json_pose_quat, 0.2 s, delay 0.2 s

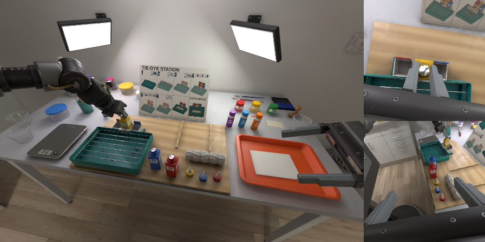R 355 -219 301, 13 90 -42, 99 -13 3, 110. L 644 352 136, 49 -8 -87, -17 -99 -1, 20. Camera 135 9 560, 76 8 -65, 11 -99 0
{"right": {"position": [0.355, -0.219, 0.301], "rotation": [0.344, -0.628, -0.563, -0.414], "gripper": 0.110}, "left": {"position": [0.644, 0.352, 0.136], "rotation": [0.019, 0.963, -0.083, 0.256], "gripper": 0.020}}

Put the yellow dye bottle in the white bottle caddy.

{"left": {"position": [0.644, 0.352, 0.134], "gripper": 0.037}}
